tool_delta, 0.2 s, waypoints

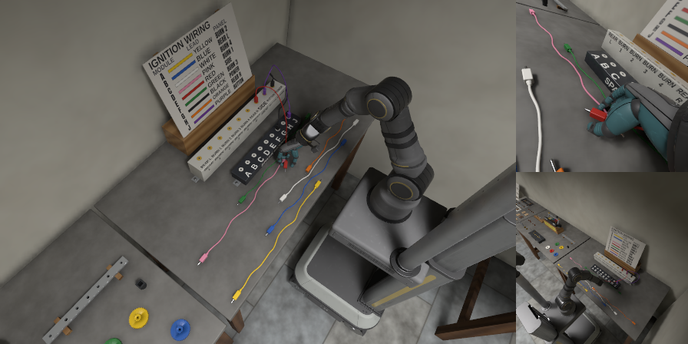R 118 997 649, 0 94 -34, -98 6 16, 16, tips 13 19 104, 13 59 105, 5 37 62. Base. Camera 1873, 1 85 52, 100 -1 0

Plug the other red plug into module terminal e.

R500500500500500500496t500505500i500497500m500500500 B500500500
